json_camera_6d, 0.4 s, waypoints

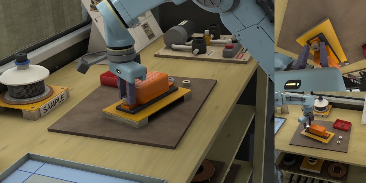R -32 6 1055, 6 92 38, -51 -30 81, 31. Camera 1331, -6 -92 -38
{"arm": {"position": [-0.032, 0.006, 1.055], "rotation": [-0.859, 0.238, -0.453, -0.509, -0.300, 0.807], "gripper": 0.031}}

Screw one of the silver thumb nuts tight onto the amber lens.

{"arm": {"position": [-0.036, 0.010, 1.048], "rotation": [-0.263, 0.377, -0.888, -0.963, -0.050, 0.264], "gripper": 0.027}}
